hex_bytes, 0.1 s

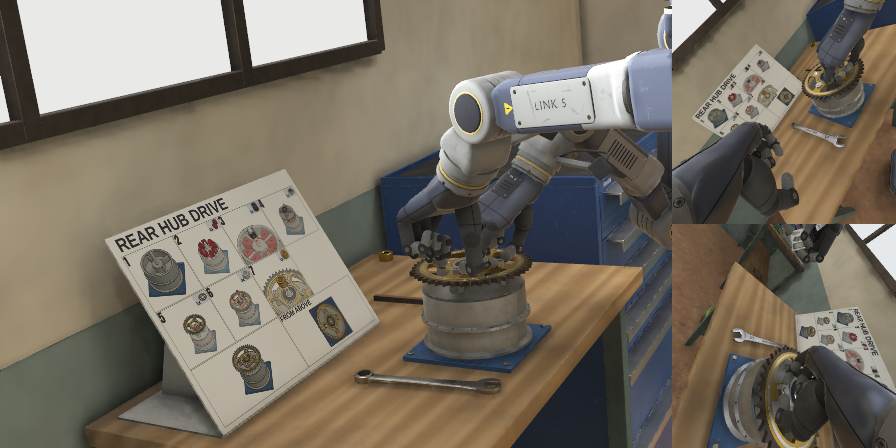R 185 414 1306, -14 96 23, -86 0 -51, 5, tips 13 32 107, 18 60 109, 7 45 62, -10 43 55, -22 42 50. L 96 342 1062, 0 100 0, 54 0 -84, 15, tips 18 -26 106, 17 -68 108, 6 -43 74, -10 -40 66, -21 -39 60. Base. Camera 544, -3 24 97, 99 12 0

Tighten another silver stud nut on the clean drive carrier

7F87F080F81280081FFFF7C07808407E688084D800800800800800800800800800800800800800800800D82800800800800800800800800800800800800800800800800800800
